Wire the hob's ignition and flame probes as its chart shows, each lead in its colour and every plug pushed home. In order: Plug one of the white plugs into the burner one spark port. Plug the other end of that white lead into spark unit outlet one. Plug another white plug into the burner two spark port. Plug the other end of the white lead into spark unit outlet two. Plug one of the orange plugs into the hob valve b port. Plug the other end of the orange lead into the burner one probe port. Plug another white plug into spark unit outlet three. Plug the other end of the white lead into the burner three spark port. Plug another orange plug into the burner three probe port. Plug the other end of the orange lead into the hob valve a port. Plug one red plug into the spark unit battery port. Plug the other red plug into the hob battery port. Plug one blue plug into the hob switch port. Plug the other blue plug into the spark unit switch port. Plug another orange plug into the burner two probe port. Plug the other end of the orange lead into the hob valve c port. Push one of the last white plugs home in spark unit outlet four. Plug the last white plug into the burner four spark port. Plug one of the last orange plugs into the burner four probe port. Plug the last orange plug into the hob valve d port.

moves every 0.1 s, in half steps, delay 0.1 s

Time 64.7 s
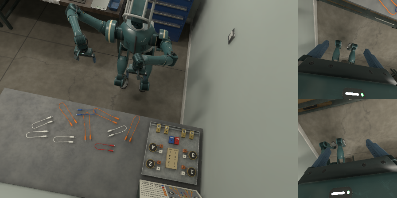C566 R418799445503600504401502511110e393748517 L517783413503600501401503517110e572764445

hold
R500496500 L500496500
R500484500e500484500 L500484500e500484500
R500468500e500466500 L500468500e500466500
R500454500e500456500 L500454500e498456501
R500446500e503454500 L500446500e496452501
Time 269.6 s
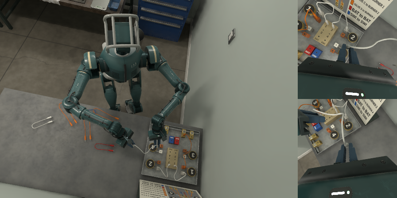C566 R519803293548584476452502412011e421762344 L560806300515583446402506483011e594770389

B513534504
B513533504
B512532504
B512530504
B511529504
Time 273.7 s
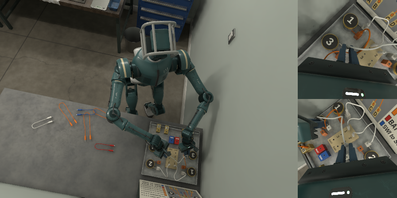C566 R577828283548584475450503413011e480774336 L617836292524583450406506466011e638784383

R500506500 L500508500
hold
hold
hold
L498504501
L498506501
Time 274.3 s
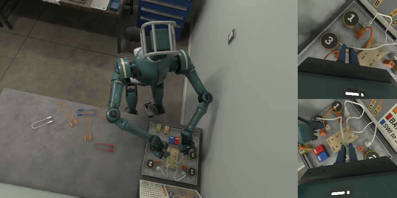C566 R577830282548584474449503414011e480775336 L617838292524583450406506466011e638785383

hold
L500502500
hold
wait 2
L500506500
L500512500
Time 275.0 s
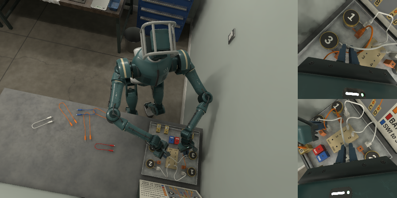C566 R577830282548584474449503414011e480775336 L617839292524583450406506466011e638786383

L500514500
L500514500
L502514499
L502514499
L502514499
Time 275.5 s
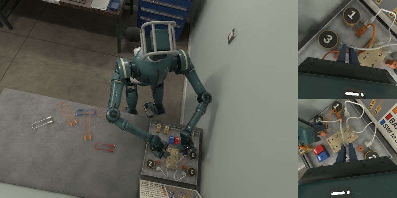C566 R577830282548584474449502414011e480775336 L617842292524583450406506466011e637787383

L502516499
R500502497 L502518499
L502520499
L502520499
L502518499
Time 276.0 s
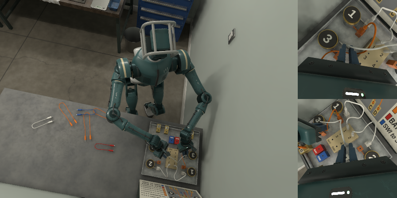C566 R576830282548584474449502414011e480775336 L617843292524583449406506466011e637788383

L502518499
L502522499
R502502499501500502500
L502524499
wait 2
L502526499
hold
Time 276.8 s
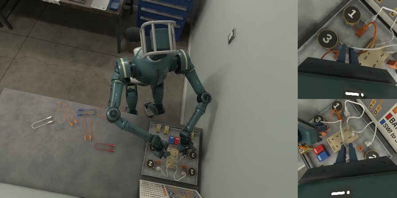C566 R576830283547584474449502414011e480775336 L617843292524582449406506466011e637789383

hold
hold
hold
L502516499
L502508499
L502506499
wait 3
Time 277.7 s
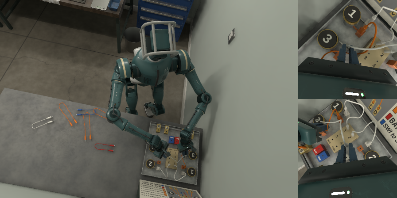C566 R577830282547584474449503414011e480775336 L617843292524583450406506466011e637788383

L500502500
L500500500
hold
hold
hold
hold
hold
L502498499
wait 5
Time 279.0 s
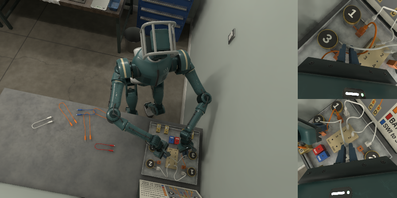C566 R577830282547584475449503414011e480775336 L617843292524583450406506466011e637788383

hold
L500498500500500500514
hold
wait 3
L500502500
hold
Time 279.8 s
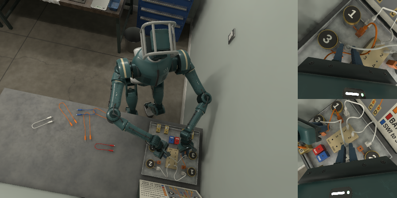C566 R577830282547584475449503414011e480775336 L617843292524583450406506466025e637788383

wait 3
L497496505
L495488512
L493478517
L491472521503500500500
L491462523507500502500
